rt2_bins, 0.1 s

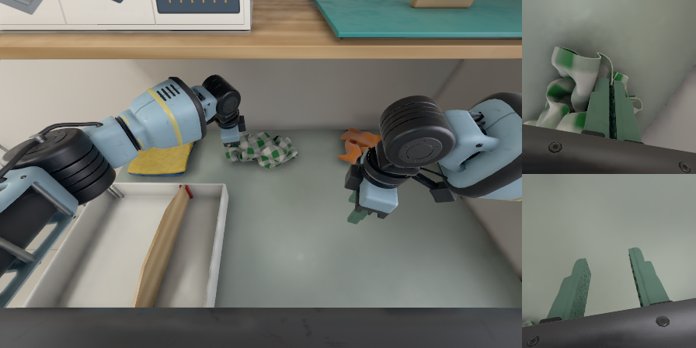R 400 -200 900, 0 -1 -100, -95 32 0, 40. L 679 87 827, 27 -3 -96, 95 16 26, 3. Base. Head 0 52. Camera 198 0 1278, 61 0 -79, 0 -100 0

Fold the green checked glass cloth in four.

0 128 128 128 128 128 128 162 122 123 132 132 123 121 244 128 128 128 128 128
